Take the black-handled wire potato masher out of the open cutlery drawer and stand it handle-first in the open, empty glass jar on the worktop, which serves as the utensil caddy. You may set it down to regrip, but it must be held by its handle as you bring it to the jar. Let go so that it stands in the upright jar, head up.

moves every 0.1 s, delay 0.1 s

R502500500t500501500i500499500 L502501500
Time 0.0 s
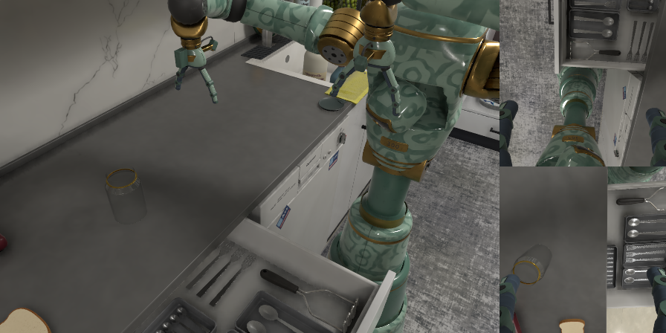C538 R471597431500600500582500443083t500451596i500549597e489571490 L542574383500600500418500557083t500550596i500451597e600543360

R504504502500498500500t500509500i500488500
R507510503501494500500t500512500
R510516505502490499500t500511500i500489500 L502501501
R513521506503487499500t500509499i500490499
R515525507503484498500t500507500i500490500
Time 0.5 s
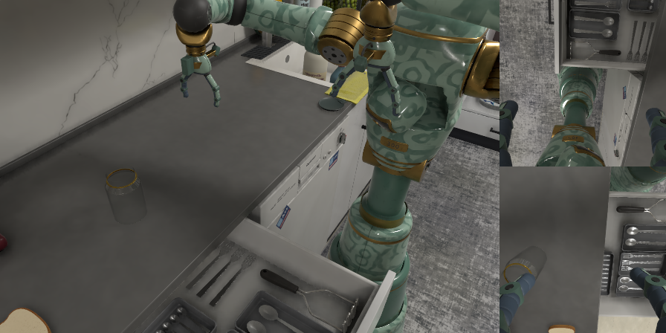C538 R474602433501600502588500452064t500462597i500537597e489573491 L542574382500600500418500557083t500550596i500451597e600543360

R517527507504482498500t500506500i500496500
R518529507504482499500t500505500i500495500
R518530506504482499500t500499500
R518530505504482499500t500505500i500481497
R519530505504481500500t500501500i500499500
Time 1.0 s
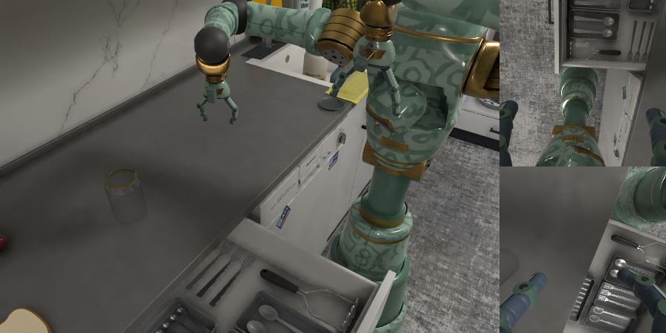C538 R482617436502599510599500483048t500469597i500528597e491580494 L542574383500600500418500557083t500550596i500451597e600543360

R519530504505481500500t500503500
R519530503505482500500
R520531501504482501500t500501500i500504500e494497491
R521531500504482501500e493501486 Le499501500
R521531498505482501500e491501480
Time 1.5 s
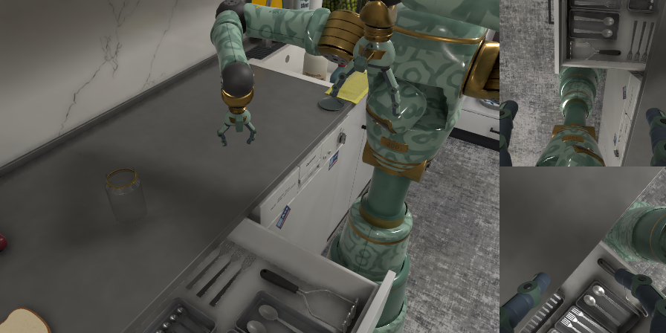C538 R492633438496598518598500518044t500472597i500527597e490581492 L542574382500600500418500557083t500550596i500451597e600543360

R524535495506480501500e488503472 Le499500500
R524535492505481502500
R525534489505482503500e489510456
R526534482506483504500
R528534474506484504500
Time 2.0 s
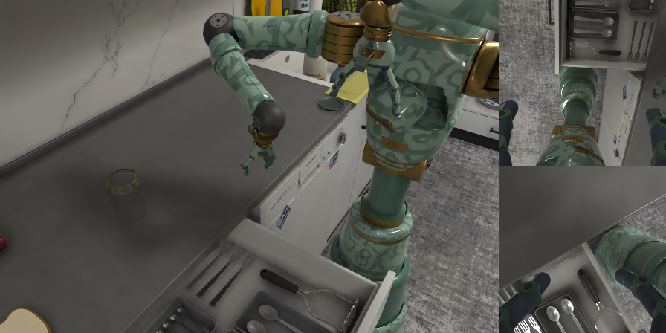C538 R504651433485596525586500551044t500472597i500527597e484583476 L541574382500600500418500557083t500550596i500451597e600543360

R528532467505487504500
R527529462505490504500
R526528461504491504500
R525530461504491504500
R524533464504490504500
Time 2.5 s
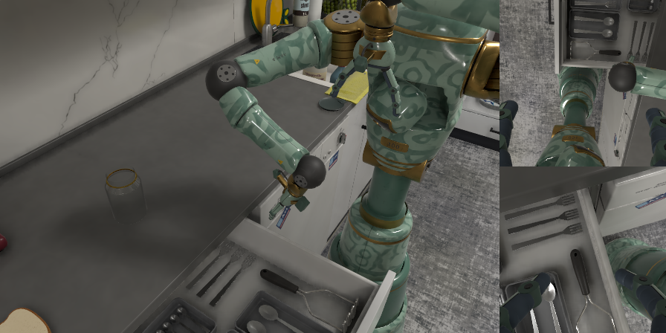C538 R517667414472591529573500568044t500472597i500527597e487595439 L542574382500600500418500557083t500550596i500451597e600543360

R522538468504490504500
R517544478503491504500
R511550490502492503500
R506552498501494502500
R503551501500496501500
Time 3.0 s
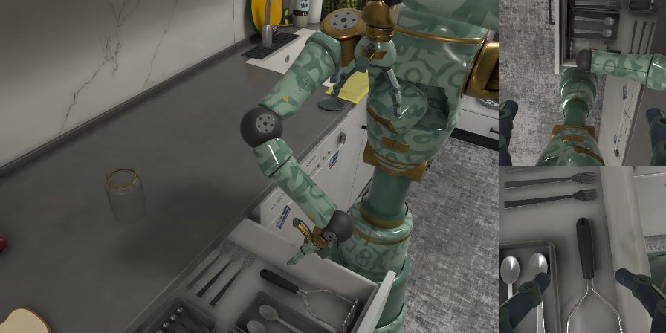C538 R526690402461587530561500580044t500472597i500527597e505612421 L542574382500600500418500557083t500550596i500451597e600543360

R502546501
R502540502500499500500e522525506
R501532502
R500524502
R500515501
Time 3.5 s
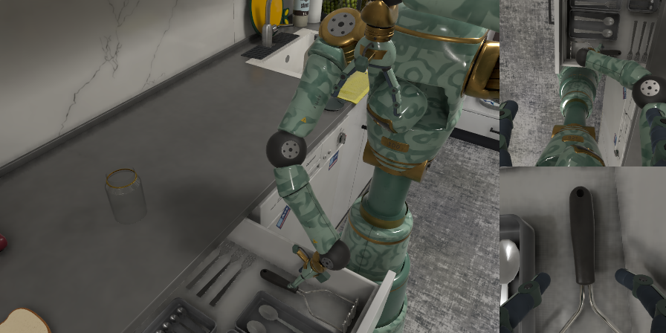C538 R527712402460587529558500581044t500472597i500527597e518627422 L542574382500600500418500557083t500550596i500451597e600543360

hold
hold
R500502500t500501500i500499500
R500508501t500505500i500495500
R500513502499499500500
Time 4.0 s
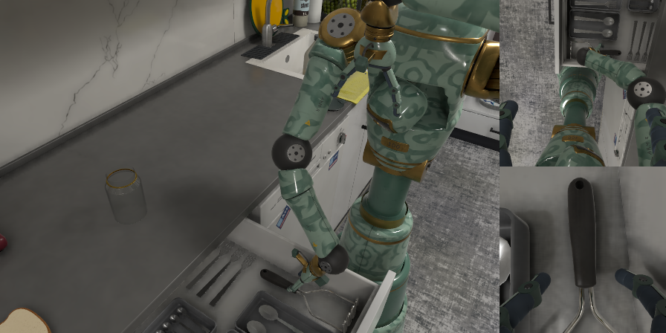C538 R527715402460587529558500581044t500473597i500527597e521629423 L542574382500600500418500557083t500550596i500451597e600543360

R501515502t500505500i500495500
R500515502t500505500i500495500
R500513501t500505500i500495500
R500509501t500506500i500495500
R500506500t500506500i500495500
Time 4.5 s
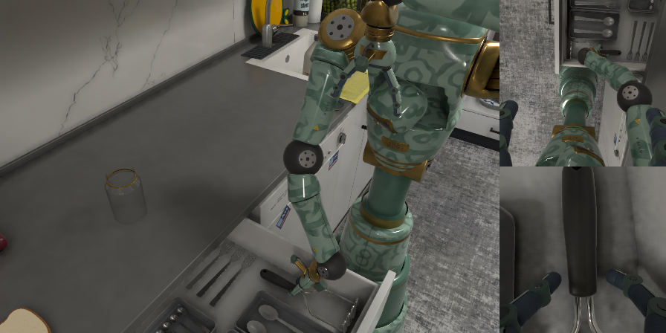C538 R527721403460587528557500582029t500481597i500520597e528633424 L542574382500600500418500557083t500550596i500451597e600543360

Rt500506500i500495500
Rt500506500i500495500
Rt500506500i500495500
Rt500506497i500491497
Rt500518490i500473485
Rt500527481i500462470
R501500501t500530478i500461465
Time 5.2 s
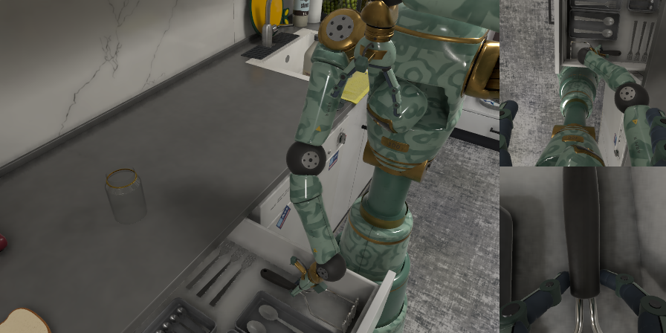C538 R527722403460587528557500582016t500488596i500514596e530634424 L542574382500600500418500557083t500550596i500451597e600543360

R500491500499500499500
R498480499498501497500
R497469498497502495500t500528479
R496460498495502494500
R493453499494503493500
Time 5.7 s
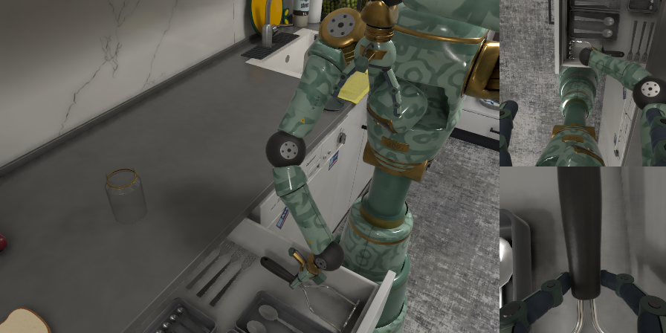C538 R526712402465590525559500581014t500489595i500514596e518628424 L542574382500600500418500557083t500550596i500451597e600543360

R492449500494505492500e455461511
R490447501494506492500e459460515
R488448502493507492500e463462521
R485449503493508492500
R482450504493510492500
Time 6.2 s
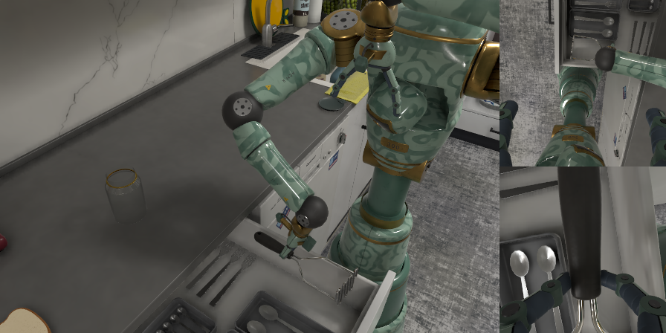C538 R520684402481597516568501574014t500489595i500514596e495609432 L542574382500600500418500557083t500550596i500451597e600543360

R478452505493512492500
R475454507492513493500
R473458508492515494500
R471462509493516495500
R469465510493517495500
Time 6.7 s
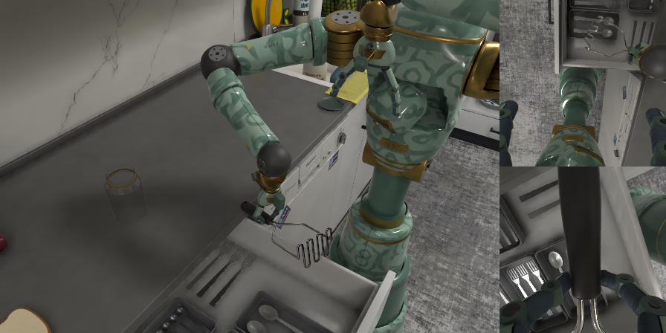C538 R506658405496600505584501554014t500489595i500514596e483593453 L542574383500600500418500557083t500550596i500451597e600543360

R467467510492517496500
R466469511491516496500
R465470511490516497500
R464472511490516498500
R463473511490516498500
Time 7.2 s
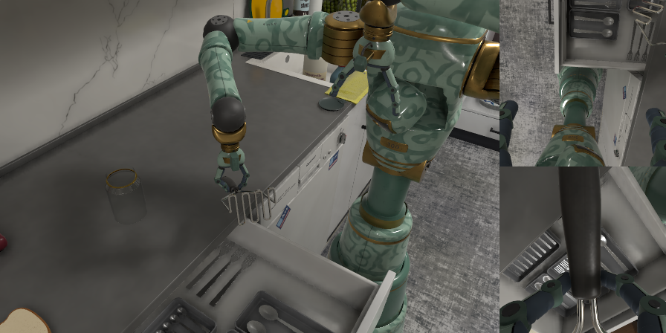C538 R485639411502599486597501523014t500489595i500514596e484584479 L541574383500600500418500557083t500550596i500451597e600543360

R462474511489515498500
R460475511488514498500
R459477511487514499500
R458478511487514500500
R457480512486513501500
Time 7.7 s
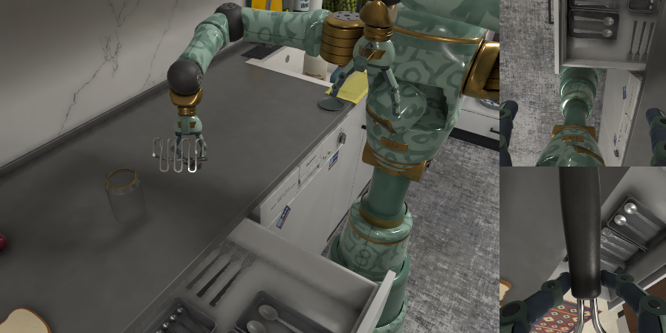C538 R465627416499594466600500498014t500489595i500514596e488582489 L541574383500600500418500557083t500550596i500451597e600543360

R457481512486513502500
R456482511486513503500
R456484511486513503500
R458487511487512503500
R462490510488511504500t500527481i500461465
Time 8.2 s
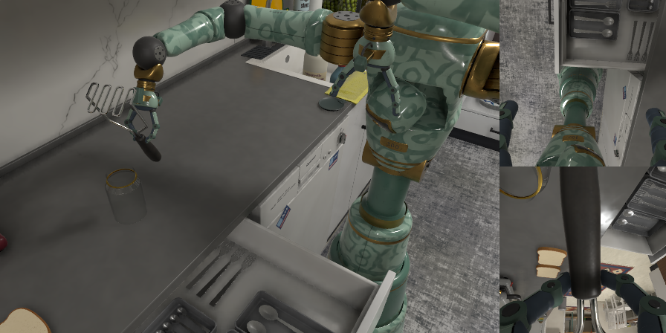C538 R439617422485582445597500474014t500489595i500514596e490581492 L541574383500600500418500557083t500550596i500451597e600543360

R467493508490510504500
R472496507492509503500
R479500506494506503500
R486502505496504503500
R493502503497503502500
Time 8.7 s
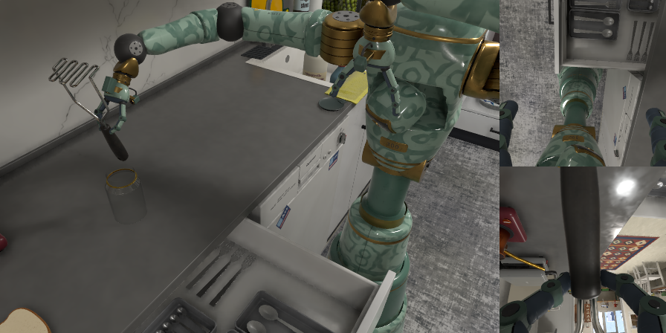C538 R423614426471571436591500459014t500489595i500514596e488582489 L541574382500600500418500557083t500550596i500451597e600543360

hold
R502500500500500500500
hold
hold
hold
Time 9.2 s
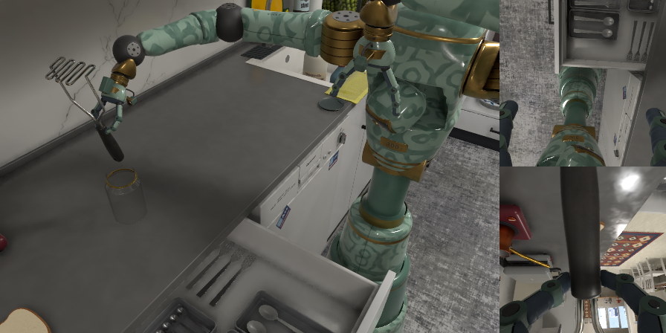C538 R421615426469570435591500458014t500489595i500514596e488582489 L542574382500600500418500557083t500550596i500451597e600543360

hold
R503500500
R504500500
R504500501
hold
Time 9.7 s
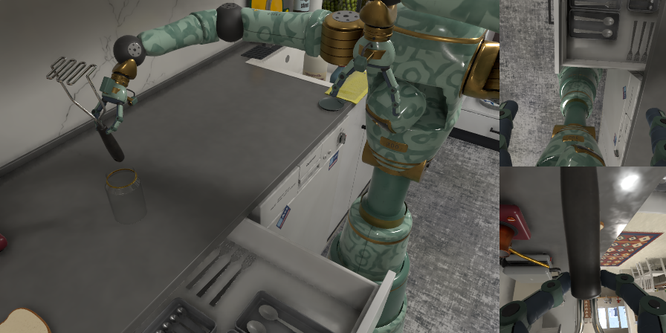C538 R422615426469570435591500458014t500489595i500514596e488582489 L541574382500600500418500557083t500550596i500451597e600543360

hold
hold
R501509500499500500500
R501519499
R502528501499500500500
